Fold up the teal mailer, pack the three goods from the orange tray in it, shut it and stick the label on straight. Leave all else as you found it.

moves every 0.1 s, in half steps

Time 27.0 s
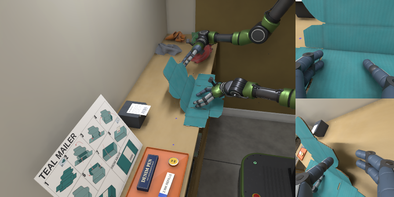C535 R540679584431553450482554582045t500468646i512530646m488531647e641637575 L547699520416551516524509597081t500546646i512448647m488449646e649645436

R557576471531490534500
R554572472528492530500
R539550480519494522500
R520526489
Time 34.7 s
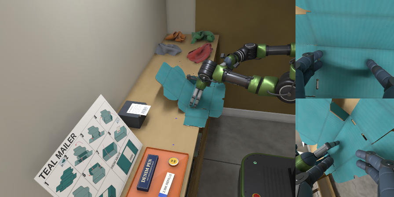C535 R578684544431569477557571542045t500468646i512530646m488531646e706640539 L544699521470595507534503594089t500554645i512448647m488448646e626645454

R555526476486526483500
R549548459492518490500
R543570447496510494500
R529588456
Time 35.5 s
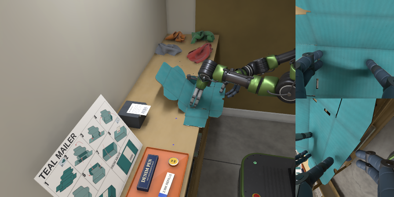C535 R587703536434573481567568529045t500468646i512530646m488531646e713638548 L544699522470595507534503594089t500553646i512448647m488447647e626645454

R461498513
R472484509
R487472505
R496460500 Lt500504499m500501500
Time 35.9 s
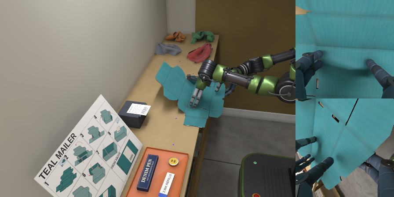C535 R582701537434573481567568529045t500468646i512530646m488531646e709639547 L544699522470595507534503594089t500553646i512448647m488448647e626645454

R497458497
R494458495
R488458492 Lt500503500
R484460491i500495500
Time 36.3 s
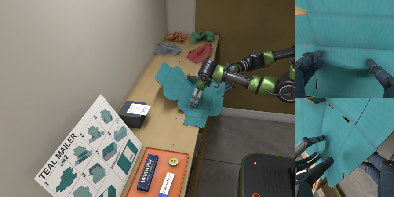C535 R581694537434573481567568529048t500468646i512536647m488531646e711638548 L544699522470595507534504594089t500554645i512448647m488447646e626645454

R478460490
R472462490i500490499
R466466493i500487498m500498500
R464470497499502502500i500485498
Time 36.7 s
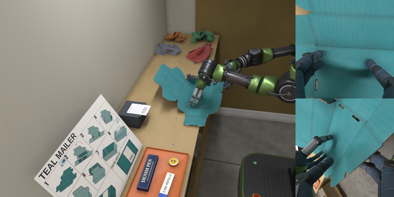C535 R577688535435573481567568529051t500468646i512540648m488532647e709639549 L544698522470595507534504594089t500553645i512448647m488447646e626645454

R460474502498506505500i500482497 Lm500502502
R457478507499510508500i500480497
R456484511498512510500i500479496 Lm500503502
R457490513500512511500i500479496
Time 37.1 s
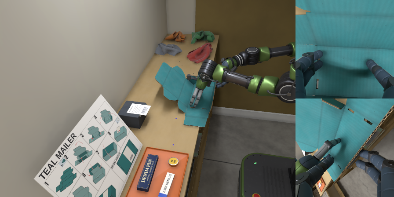C535 R571684536431571483567571525047t500468646i512535647m488530647e705641550 L544699522470595507533504594089t500554645i512448647m488448647e626645454

R457496513498510510500i500481496
R457504513 Lm500502501
R457508513500504504500
R469508510i500495499
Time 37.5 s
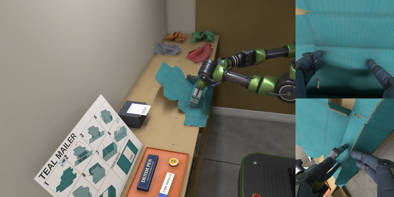C535 R564684538428567486564574521040t500468646i512520644m488530647e700642550 L544699522470595506533504594090t500555645i512448647m488448647e626645454

Ri500499501 Lt500501501
Ri500504502
Ri500508503
Ri500511503 Lm500502500
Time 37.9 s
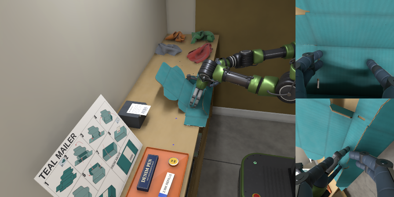C535 R562684539427567486564574521038t500468646i512517644m488530647e699643550 L544699522470595507533504594090t500554646i512448647m488448647e626645454

R497504501i500513504
Ri500515504
Ri500517504 Lt500500499
Ri500518503
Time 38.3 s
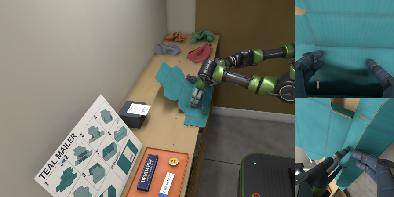C535 R562684539427567487564574521042t500468646i512525646m488530647e698643550 L544699522470595507534503594090t500555645i512448647m488448646e626645454

Ri500518503 Lt500499500
Ri500513501 Lm500502501
Ri500510501
hold
Ri500509501 Lt500499501
Ri500508501
hold
Lt500498501m500503502
Ri500507501
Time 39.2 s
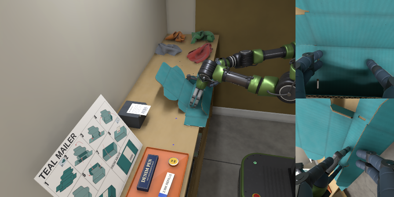C535 R562684539427567486564574521046t500468646i512532647m488530647e698643550 L544699522470595507534503594089t500554646i512448647m488447646e626645454

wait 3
Ri500506501
hold
hold
Ri500505501
Lm500504501
Lt500498500
Lm500504500
Ri500505501 Lt500497500
hold
R500502500i500504500
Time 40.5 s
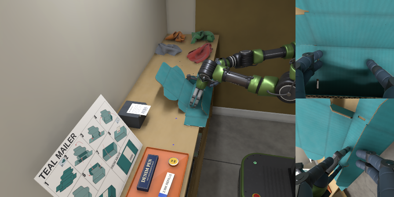C535 R562684539427567486564574521046t500468646i512531647m488530647e698643550 L544699522470595507533504594089t500554645i512448647m488447646e626645454

R515498496 Lt500497501
R528494491501498498500 Lm500505501
R541496486500494496500i500504501
R542500484501490492500
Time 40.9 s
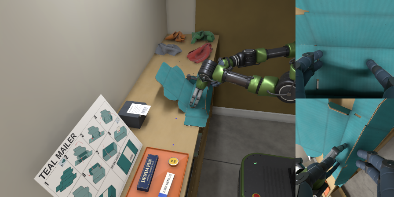C535 R567683537428568485565573522047t500468646i512534647m488530647e702642550 L544699522470595507534503594089t500554645i512448647m488447646e626645454

R544508485502486490500i500501501
R541514486503486488500i500499500 Lm500505502
R542520490502488490500i500498500
R540522498i500496500 Lt500496501m500506502
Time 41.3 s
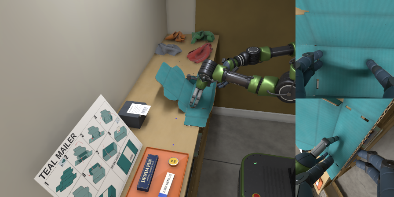C535 R575686535434573481567568528047t500468646i512534647m488530647e707640550 L544699522470595507533504594089t500554645i512448647m488447647e626645454

R547512523500496496500i500496499
R552500545498500495500
R540496557493502486500
R522502554491502476500
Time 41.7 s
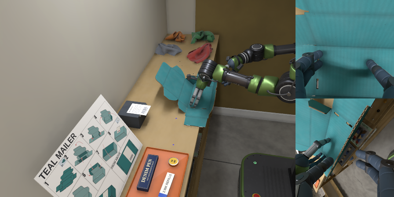C535 R583686542438575479570566527045t500468646i512530646m488530647e713637543 L544699522470595507533504594089t500553645i512448647m488447647e626645454

R504510550489504466500
R498516549489506462500 Lt500496501m500507501
R495516550487506461500
R496516549487506461500
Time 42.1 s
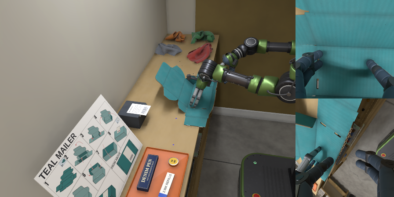C535 R583689551454585475584551520045t500468646i512530646m488530647e705640539 L544699522470595507533504594089t500554645i512448647m488447647e626645454

R494516548486506463500
R495514546488506464500
R497510531492504474500
hold
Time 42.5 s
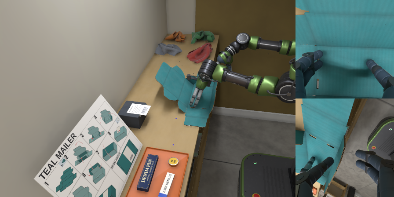C535 R583691558470590470592536515045t500468646i512530646m488530647e694643540 L544699522470595507533504594089t500554646i512448647m488447647e626645454

R498502504
Lm500507500
R498500499500500500500
Lm500508500
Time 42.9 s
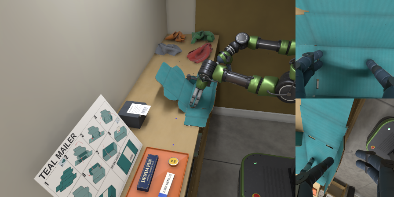C535 R583692558471591469593535515045t500468646i512530646m488530647e693644540 L544699522470595507534503594089t500554646i512448647m488447646e626645454

Lt500495501m500508501
hold
R498502499
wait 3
R481504507500498500500 Lm500509502
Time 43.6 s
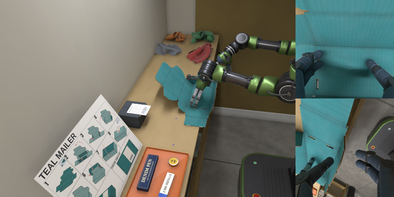C535 R583692558471591469593535514045t500468646i512530646m488530647e693644540 L544699522470595507534503594089t500554646i512448647m488447646e626645454

R465506515500496500500
R450500519500492500500
R448492518500486500500
R447486511502476501500 Lm500509501
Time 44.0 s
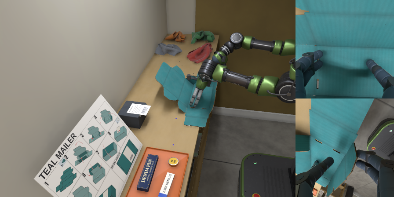C535 R576692560472591468592535518045t500468646i512530646m488530647e685645544 L544699522470595507534504594089t500554646i512448647m488447647e626645454

R450486504502468501500
R452486494501462503500
R458486486501456503500 Lt500494501
R465486476503454503500i500498500 Lm500510501
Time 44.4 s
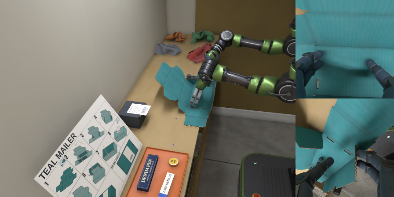C535 R568690560478591464586536538046t500468646i512532646m488531647e673646550 L544699522470595507534504594089t500554646i512448647m488447647e626645454

R471484467503454503500m500499500
R479484458502458505500
R486484452499464506500m500496499
R497488448499470508500m500495499
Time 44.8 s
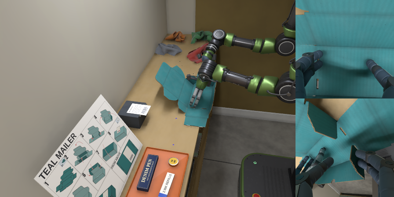C535 R564687554486591461572537559047t500468646i512530647m488534647e664646553 L544699522471595507534503594089t500554646i512448647m488447647e626645454

R503492444500474511500m500494499
R509498445500478511500m500494499
R516504446500480511500m500495499 Lm500511501
R522512451498482510500m500496499
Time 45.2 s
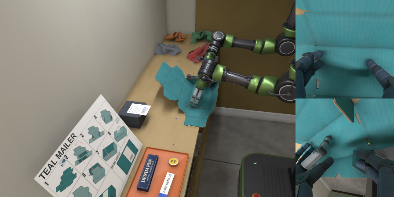C535 R565686544486590459560541569044t500468646i512530647m488529646e665646553 L544699522471595507534503594089t500554646i512448647m488447647e626645454

R526514457498482510500
R519512471499488506500m500499500
R511506485m500501501
hold
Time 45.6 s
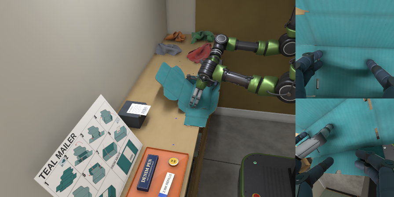C535 R569688539486589457552544573043t500468646i512530647m488527646e669646551 L544699522470595507534503594089t500554646i512448647m488447647e626645454

Rm500502501
Rm500502501 Lt500494500
Rm500503501
Lm500511501
